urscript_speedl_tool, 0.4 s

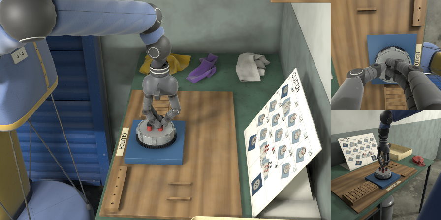R -36 879 1258, 1 100 0, -99 1 17, 0, tips 0 -10 176, 15 9 178, -15 9 178. Base. Camera 1805, -2 56 83, 100 3 0

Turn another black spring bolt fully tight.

speedl(in_tool([0.007, 0.003, 0.001, 0.00, 0.00, 1.85]), a=5)
rq_move(255)
set_thumb([0.000, 0.000, 0.000])
set_index([0.000, -0.003, -0.003])
set_middle([0.000, -0.003, -0.003])
set_base([0.000, 0.000, 0.000])
